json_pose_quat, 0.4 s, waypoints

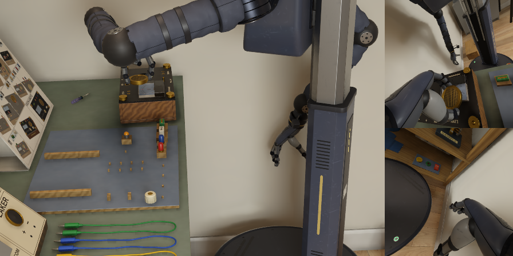R 70 -265 533, -33 -3 -94, 94 7 -33, 96, tips 15 -12 123, 21 106 124, 4 106 125, -13 107 122, -28 104 102. L 451 128 951, -1 0 -100, 61 79 0, 52, tips 15 -14 124, 24 -81 125, 6 -81 125, -10 -43 56, -22 -41 51. Base. Camera -462 1712 1658, 38 -82 -44, -91 -41 -4
{"right": {"position": [0.070, -0.265, 0.533], "rotation": [0.115, -0.669, -0.724, 0.125], "gripper": 0.096, "thumb": [0.015, -0.012, 0.123], "index": [0.021, 0.106, 0.124], "middle": [0.004, 0.106, 0.125], "ring": [-0.013, 0.107, 0.122], "little": [-0.028, 0.104, 0.102]}, "left": {"position": [0.451, 0.128, 0.951], "rotation": [0.004, -0.322, -0.947, -0.001], "gripper": 0.052, "thumb": [0.015, -0.014, 0.124], "index": [0.024, -0.081, 0.125], "middle": [0.006, -0.081, 0.125], "ring": [-0.010, -0.043, 0.056], "little": [-0.022, -0.041, 0.051]}, "base": [0.000, 0.000, 0.000]}

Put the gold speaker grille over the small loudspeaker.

{"left": {"position": [0.497, 0.011, 0.967], "rotation": [0.000, -0.294, -0.956, 0.000], "gripper": 0.037, "thumb": [0.016, -0.035, 0.120], "index": [0.023, -0.071, 0.124], "middle": [0.006, -0.068, 0.122], "ring": [-0.010, -0.044, 0.055], "little": [-0.021, -0.041, 0.051]}}
